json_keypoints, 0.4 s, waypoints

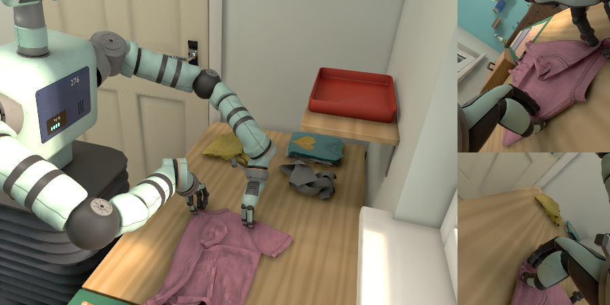R 394 107 14, 11 -2 -99, 14 99 0, 17, tips 13 25 104, 18 54 105, 3 55 105. L 548 107 13, 9 0 -100, -4 100 0, 16, tips 13 -26 104, 18 -55 105, 3 -55 105. Base. Camera 719 -689 723, -24 82 -52, 95 30 2
{"right": {"points": [380.9, 108.6, 133.4, 391.0, 88.1, 14.1, 396.3, 125.2, 14.1], "thumb": [12.5, 24.9, 103.6], "index": [18.0, 54.4, 104.9], "middle": [3.2, 55.5, 104.6]}, "left": {"points": [537.6, 107.2, 132.9, 547.8, 125.3, 13.3, 549.0, 88.9, 13.5], "thumb": [13.1, -26.0, 103.7], "index": [17.6, -54.8, 104.9], "middle": [3.3, -55.2, 104.7]}, "base": [0.0, 0.0, 0.000]}

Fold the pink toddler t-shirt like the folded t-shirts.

{"right": {"points": [380.9, 105.6, 131.0, 391.5, 89.4, 11.7, 395.6, 118.3, 11.7], "thumb": [12.8, 27.4, 103.9], "index": [18.0, 48.7, 105.3], "middle": [3.2, 48.9, 105.1]}, "left": {"points": [537.9, 105.1, 130.9, 548.4, 115.2, 11.4, 549.1, 95.2, 11.5], "thumb": [15.0, -42.8, 97.9], "index": [17.6, -43.4, 101.0], "middle": [3.3, -50.0, 102.8]}, "base": [0.0, -0.1, 0.000]}
